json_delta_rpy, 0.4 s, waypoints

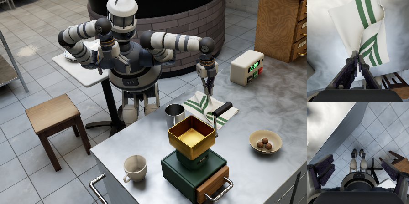R 343 10 189, 0 0 -100, 0 -100 0, 120. L 347 432 71, 0 1 -100, 47 -88 0, 2. Camera 1461 402 861, -79 -16 -60, -11 99 -12

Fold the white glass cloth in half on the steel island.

{"right": {"position": {"x": 0.2, "y": 0.0, "z": -0.3}}, "left": {"position": {"x": 15.0, "y": -51.0, "z": 11.0}, "rotation": {"roll": -1.7, "pitch": 0.6, "yaw": -12.6}, "grip": 0.04}}
